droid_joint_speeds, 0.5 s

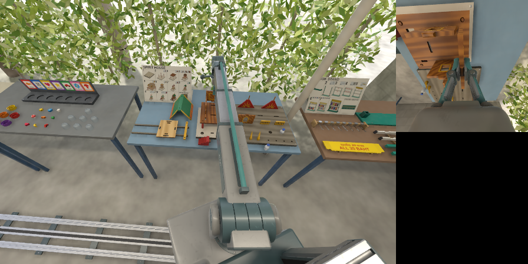R joints 20 91 192 194 0 -91 -85, 846 -286 201, 0 0 -100, 91 -41 0, 7. Torso joints 707. Base. Camera 26 144 909, 58 -21 -79, -34 -94 0

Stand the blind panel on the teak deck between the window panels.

[0.00, -0.03, 0.000, 0.000, 0.00, 0.03, 0.00, 1.00, 0.000, 0.000, 0.000, 0.000]
